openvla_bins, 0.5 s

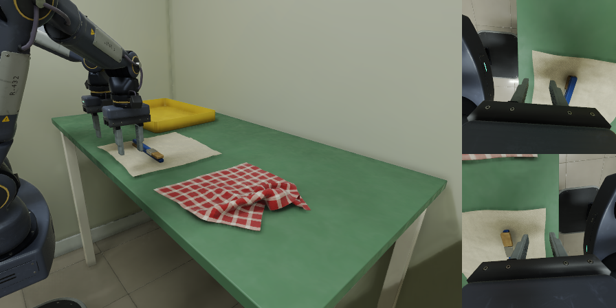R -279 -16 785, -3 93 36, -76 21 -62, 43. L -403 -70 918, -3 93 36, 76 -22 62, 43. Base. Camera 340, 3 -93 -36

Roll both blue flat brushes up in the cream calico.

129 164 141 128 131 130 99 128 165 141 126 130 130 100 128 128 128
